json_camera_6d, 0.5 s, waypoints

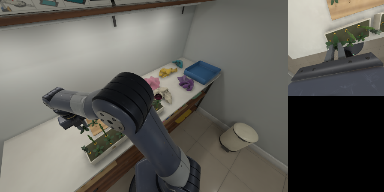R -321 163 556, 0 68 73, 77 -47 44, 14. Base. Camera 774, 0 -69 -72
{"arm": {"position": [-0.321, 0.163, 0.556], "rotation": [-0.644, -0.557, 0.525, 0.765, -0.471, 0.438], "gripper": 0.014}, "base": [0.000, 0.000, 0.000]}

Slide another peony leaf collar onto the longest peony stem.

{"arm": {"position": [-0.322, 0.175, 0.548], "rotation": [-0.659, -0.545, 0.519, 0.752, -0.481, 0.450], "gripper": 0.000}, "base": [0.000, 0.000, 0.000]}
